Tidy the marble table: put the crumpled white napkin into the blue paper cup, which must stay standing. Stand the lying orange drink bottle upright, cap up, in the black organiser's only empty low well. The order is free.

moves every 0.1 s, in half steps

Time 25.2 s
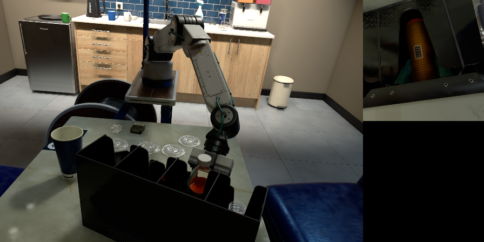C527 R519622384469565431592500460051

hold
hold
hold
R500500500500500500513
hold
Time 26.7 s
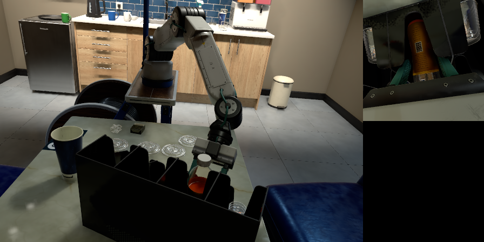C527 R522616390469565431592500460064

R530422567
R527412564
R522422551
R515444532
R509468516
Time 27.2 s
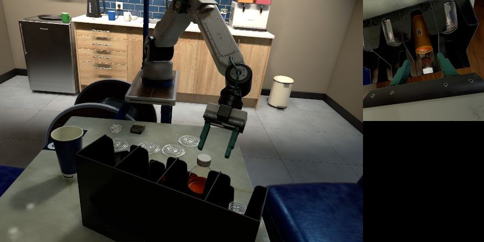C527 R528597404469565430592500460064

R504486507
R500496502
hold
hold
hold
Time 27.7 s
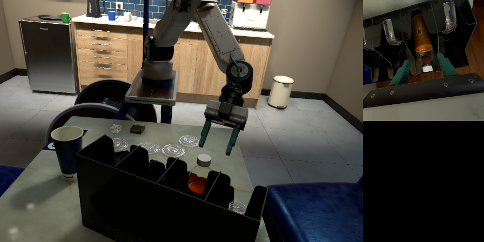C527 R529596405469565431592500460064

hold
hold
hold
hold
hold
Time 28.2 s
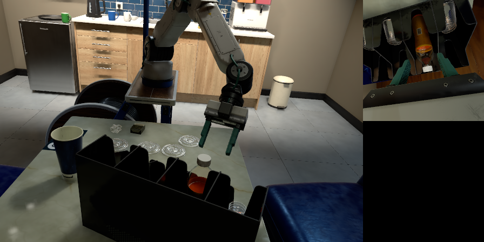C527 R529596405469565431592500460064

done
